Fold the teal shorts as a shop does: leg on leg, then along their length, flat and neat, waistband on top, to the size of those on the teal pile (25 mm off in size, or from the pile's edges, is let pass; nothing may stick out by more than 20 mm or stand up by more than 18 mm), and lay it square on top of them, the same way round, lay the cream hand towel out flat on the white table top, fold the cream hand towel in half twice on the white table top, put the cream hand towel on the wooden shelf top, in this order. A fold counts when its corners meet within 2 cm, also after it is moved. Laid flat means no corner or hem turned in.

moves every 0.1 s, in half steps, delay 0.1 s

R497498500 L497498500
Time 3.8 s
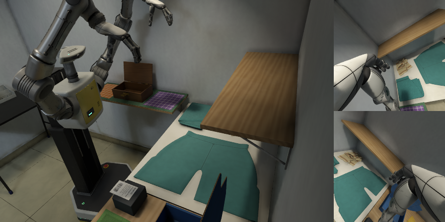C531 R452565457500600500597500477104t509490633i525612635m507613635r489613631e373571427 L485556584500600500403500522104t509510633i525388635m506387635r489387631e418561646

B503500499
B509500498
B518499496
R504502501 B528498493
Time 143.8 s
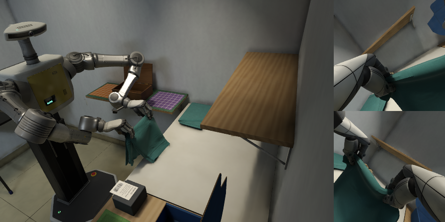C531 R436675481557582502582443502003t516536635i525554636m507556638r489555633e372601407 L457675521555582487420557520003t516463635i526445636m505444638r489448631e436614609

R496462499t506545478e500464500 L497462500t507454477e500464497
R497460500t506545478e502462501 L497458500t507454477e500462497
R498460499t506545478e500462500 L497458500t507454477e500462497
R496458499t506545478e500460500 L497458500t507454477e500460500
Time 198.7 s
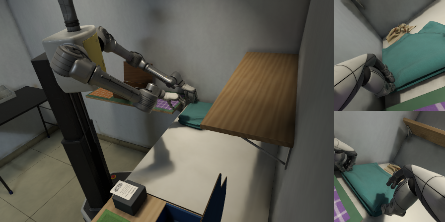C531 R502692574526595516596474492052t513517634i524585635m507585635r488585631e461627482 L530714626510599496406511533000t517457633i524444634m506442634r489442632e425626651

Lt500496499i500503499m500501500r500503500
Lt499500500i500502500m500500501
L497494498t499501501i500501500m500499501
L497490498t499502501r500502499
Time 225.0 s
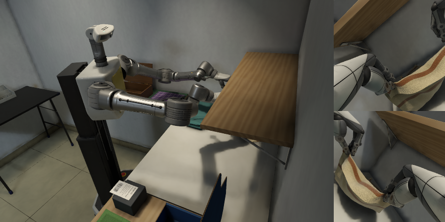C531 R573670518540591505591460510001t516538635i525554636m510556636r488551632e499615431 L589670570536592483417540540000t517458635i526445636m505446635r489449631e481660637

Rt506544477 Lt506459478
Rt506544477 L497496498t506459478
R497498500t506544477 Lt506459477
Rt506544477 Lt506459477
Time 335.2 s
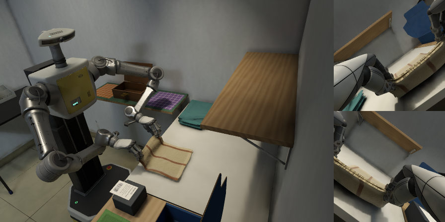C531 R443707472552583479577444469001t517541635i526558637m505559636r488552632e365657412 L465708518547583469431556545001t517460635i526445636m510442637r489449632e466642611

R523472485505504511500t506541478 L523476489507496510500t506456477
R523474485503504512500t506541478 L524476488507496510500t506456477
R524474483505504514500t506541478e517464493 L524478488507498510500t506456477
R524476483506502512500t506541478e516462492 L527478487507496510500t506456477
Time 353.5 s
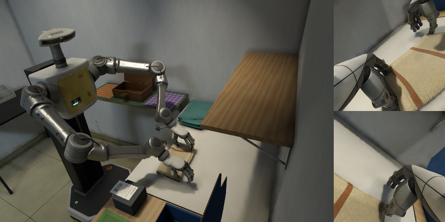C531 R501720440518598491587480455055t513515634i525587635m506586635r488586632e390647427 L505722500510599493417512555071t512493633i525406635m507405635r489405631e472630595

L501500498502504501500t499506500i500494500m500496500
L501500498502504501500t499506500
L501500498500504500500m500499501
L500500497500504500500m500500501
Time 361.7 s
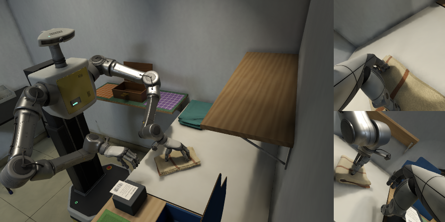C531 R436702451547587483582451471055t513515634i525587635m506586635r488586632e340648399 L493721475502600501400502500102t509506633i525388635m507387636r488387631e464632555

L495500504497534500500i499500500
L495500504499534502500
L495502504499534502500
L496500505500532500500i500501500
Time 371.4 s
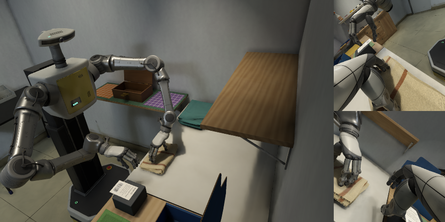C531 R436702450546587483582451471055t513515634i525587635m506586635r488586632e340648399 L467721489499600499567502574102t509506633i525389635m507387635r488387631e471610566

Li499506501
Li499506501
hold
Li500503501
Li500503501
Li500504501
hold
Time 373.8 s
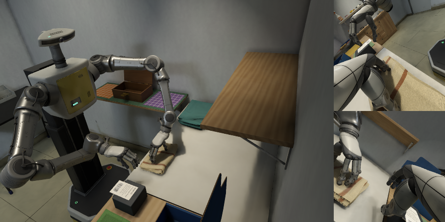C531 R436702450547587483582451471055t513515634i525587635m506586635r488586632e340648399 L467721489499600498567502574098t509507633i525397637m506387636r488387631e471610566

hold
Li500501500
Li500501500m500500499
hold
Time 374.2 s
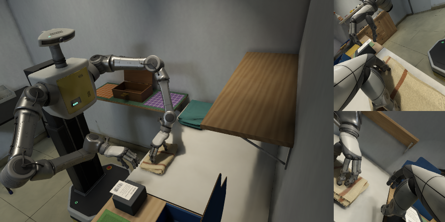C531 R436702450547587483582451471055t513515634i525587635m506586635r488586632e340648399 L467721489499600499567502574099t509506633i525396637m506387636r488387631e471610566

hold
hold
Li499501500
hold
hold
Li500502501m501500501
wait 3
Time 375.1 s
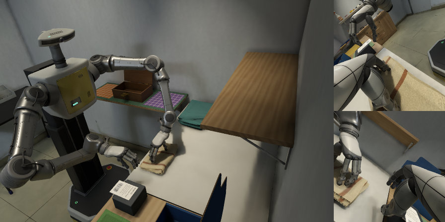C531 R436702450547587483582451471055t513515634i525587635m506586635r488586632e340648399 L467721489499600499567502574099t509507633i524397637m507387635r488387631e471610566

Li500501500
Rm500501500r500501500 Li500500499
R499498502500500497500t499496500i500504500m500504500r500505500 L499494502i500499499
R498498503t499493500i500507500m500508500r500508500 L498484503i500498499
R498500506t498490500i500510500m500510500r500510500 L499472504i500499500m499500500
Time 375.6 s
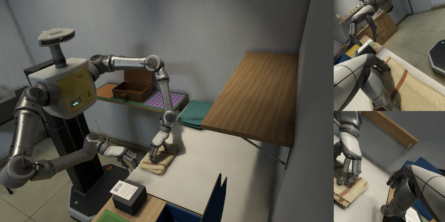C531 R436702450547586483581450471059t512513634i525589635m506588635r488589632e339648399 L467720489499600499567502574099t509506633i524396636m507387636r488387631e471610566

R498500506498500499500t498489500i500511501m500511500r500511500 L501466506t500502501i500495500m499500500
R497500508498500496500t498489500i500511501m500511500r500511500 L503468507500496500500t499503500i500493499
R499500509t498489500i500511500m500511500r500511500 L501472508503492500500t499503500
R499502509t499492500m500508500r500508500 L502476511504486498500i500497499
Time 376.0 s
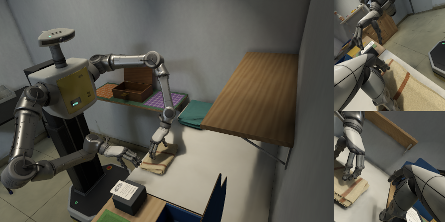C531 R435702452549585483580448471087t510500634i525603636m506602636r488603632e339650399 L467714490499600499565501576104t509509633i525389635m506387636r488387631e471604568

R499502509498500499500 L505480514505480496500t500501500
R499502512500500497500 L504484515505474496500
R499502512500500497500 L506486516508468496500
R500502510 L506488516508466496500
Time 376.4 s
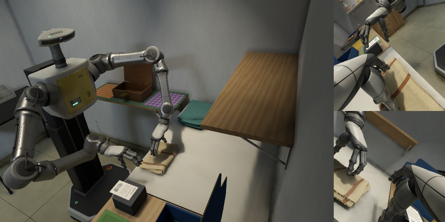C531 R436702453550585483580447471098t509494634i525608635m507608636r488609632e340652400 L468711493501600503552497585104t509510633i524390636m506387636r488387631e471598571

R500502510498500499500 L506490516505468496500
R500502510 L504494515504470498500
R500502510500500497500 L504494515504472498500
R500502510 L504496515504474498500
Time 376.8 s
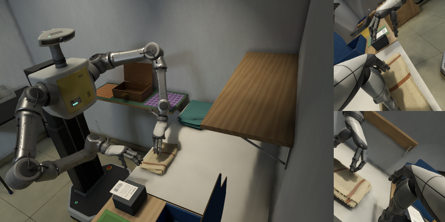C531 R436703455551584482579446472098t509494634i525608635m507608636r488609632e341654401 L470709496502600508530492595104t509510633i524390636m506387636r488387631e471594574

R499500512500500497500 L504496515501474498500
R500500510 L501498516501474498500
R500502510498500499500 L503498517503474500500
R500502510 L503498517503474500500
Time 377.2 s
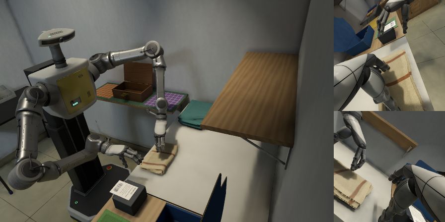C531 R436704457552583482578445472098t509494634i525608635m507608636r488609632e342656403 L471709499501599510511490599104t509510633i524390636m506387636r488387631e472593579

R500502510500500497500 L501496516503474500500
R500502510 L500496517503474500500
R499502509500500497500e509502504 L501496516502474501500
R499502509 L500498517502474501500
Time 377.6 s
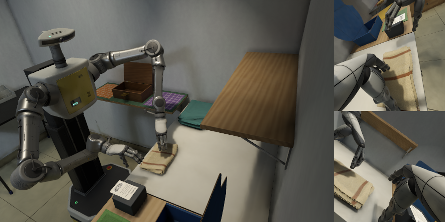C531 R437704459553583481578444472098t509494634i525608635m507608636r488609632e342658404 L471708503499599512491488599104t509510633i524390636m506387636r488387631e472592582

R500502510497500498500 L500498517503474500500
R500504510 L498500516503474500500
R500502510500500497500 L498500513501474498500
R500502510 L498498513500476497500
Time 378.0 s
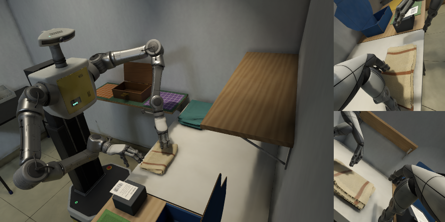C531 R437705460555581480577442473098t509494634i525608635m507608636r488609632e344659405 L471708506496599513472486595104t509510633i524390636m506387636r488387631e472593586

R500504510500500497500 L497498515500476497500e502506511
R500504510 L495498514498476499500
R500504510 L495500514497476498500
R500504510500500497500 L494500515495476496500
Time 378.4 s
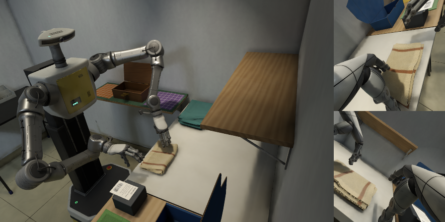C531 R437706462556581480576441473098t509494634i525608635m507608636r488609632e344661406 L471708508495599511455488588104t509510633i524390636m506387636r488387631e472595590

R500504510 L494500515496476495500
R500504510498500499500 L492500514495474494500
R500504510497500498500 L492500514494474495500
R500506510498500496500 L491502516492476494500e501528516
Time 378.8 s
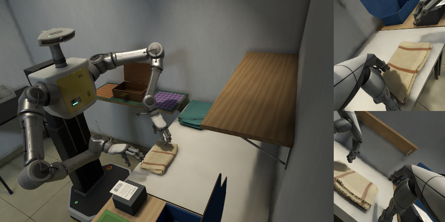C531 R438708464557580480575440473098t509494634i525608635m507608636r488609632e345663408 L470708511497600507438493578104t509510633i524390636m506387636r488387631e473600595

R499506512 L489502515492476494500
R500506510 L491502513492476494500
R500504507500500497500 L489502512492480494500
R500504507 L491502509495484494500
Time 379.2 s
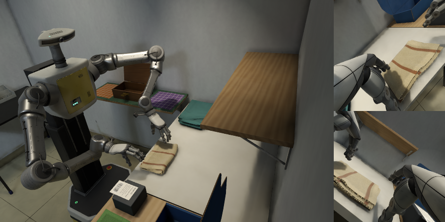C531 R438709466558579479574438474098t509494634i525608635m507608636r488609632e346666410 L468709514500600500425500566104t509510633i524390636m506387636r488387631e473606599

R500502507 L494500505496488495500
L496500505
hold
L497498500500500500500
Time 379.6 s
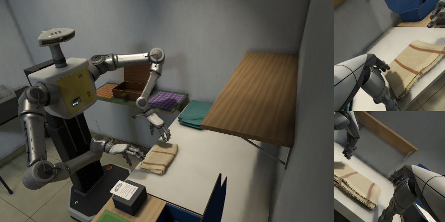C531 R438710467559578479573437474098t509494634i525608635m507608636r488609632e346667411 L468709515503600498421504561104t509510633i524390636m506387636r488387631e473610600

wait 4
R497498500 L498500499
hold
R497500500
hold
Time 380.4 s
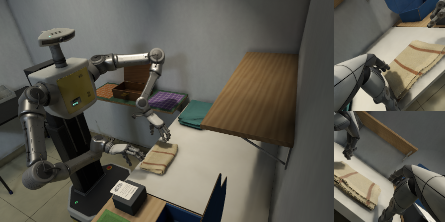C531 R438710467559578479573437474098t509494634i525608635m507608636r488609632e346667411 L468709515503600498421504561104t509510633i524390636m506387636r488387631e473610599

hold
L495498504497500498500t500498501i500499500m500503500r500503500
R498500503 L494500505495500494500t500496501m500501500r500504500
R498504506498500499500 L493500507494500491500t500483504i500507502m500505501
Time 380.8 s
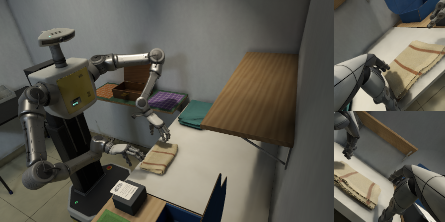C531 R438710467559578479573437474098t509494634i525608635m507608636r488609632e346667411 L467709515504600497421505561104t509509633i524390636m506389636r488388631e473610600

R500506507e508502503 L489500509491498489500t500499500i500501500m500502500e499522504
R500508507500500497500e508502503 L486502509489498485500t500492501i500503501m500502500
R500510507 L485506511487498483500t499482501i500508502m500505500
R500510507500500497500 L486508509487498483500t499506498i501494498m500500499
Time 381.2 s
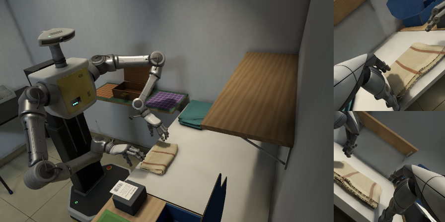C531 R438712468560577479573436474098t509494634i525608635m507608636r488609632e347668412 L465710516514599490421517559092t510501635i524395637m506391636r488390631e473615602

R500510507498500496500 L486508509487498483500t498510498i500495499
R498512506 L489510509487498483500t498500500i500501500m500502500
R498514506500500497500 L489512509487498483500t499505498i500499499m500499500
R499514504500500497500 L489512509487498483500t500503499
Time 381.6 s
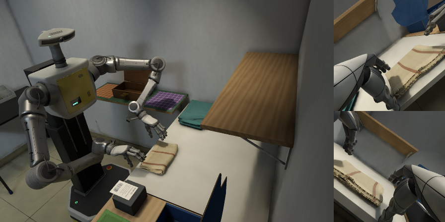C531 R438714470562576478571435475098t509494634i525608635m507608636r488609632e347670414 L464712518526595481423532556090t510500636i525395637m506393635r488390631e472625604

R501514506 L490512507487498483500e492540497
R501512506500500497500 L491516506487500483500e491540491
R499514504498500496500 L491518506487500481500e489546495
R499516504498500496500 L491520506485498479500e481562509
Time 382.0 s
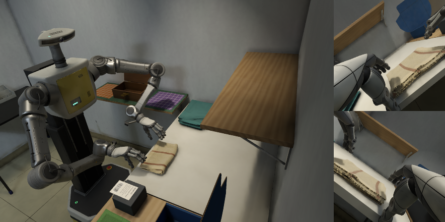C531 R439717471563574478570433475098t509494634i525608635m507608636r488609632e347673415 L462715519538589473428547551099t509506634i525392635m506391635r488390631e470634604

R499516504498498496500 L491524506484500478500e474572516
R499518504498500496500 L493528507485500479500e473568513
R499518504500500497500 L492530504485500479500e477558501
R499518504500500497500 L493530503488500482500e476554502
